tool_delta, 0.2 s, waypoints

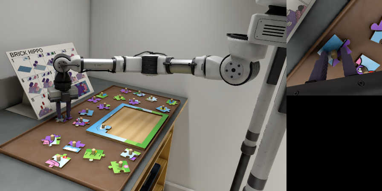R -292 453 885, 1 100 1, 84 -1 55, 27. Base. Camera 482, 4 35 94, 99 -10 0

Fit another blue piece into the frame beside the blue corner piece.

R500500500500500500473 B500500500
